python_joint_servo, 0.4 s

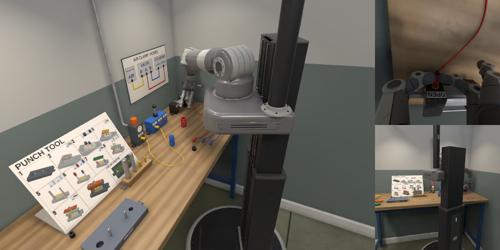R joints 58 96 -62 35 48 93 164, 297 -682 37, 11 13 -99, 24 96 15, 6, tips 0 -16 158, 30 100 174, 0 13 160, -30 100 174. Torso joints 961. Base. Camera 142 785 693, 11 -86 -50, -99 -9 -6
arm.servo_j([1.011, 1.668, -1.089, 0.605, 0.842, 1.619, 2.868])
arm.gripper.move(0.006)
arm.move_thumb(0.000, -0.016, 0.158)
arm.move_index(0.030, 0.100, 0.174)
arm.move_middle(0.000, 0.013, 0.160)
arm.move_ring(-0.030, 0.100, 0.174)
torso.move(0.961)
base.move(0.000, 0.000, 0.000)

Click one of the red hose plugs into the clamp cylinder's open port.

arm.servo_j([1.042, 1.696, -1.095, 0.479, 0.824, 1.646, 2.900])
arm.gripper.move(0.000)
arm.move_thumb(0.000, 0.004, 0.144)
arm.move_index(0.030, 0.097, 0.175)
arm.move_middle(0.000, -0.019, 0.136)
arm.move_ring(-0.030, 0.098, 0.175)
base.move(0.000, 0.000, -0.001)
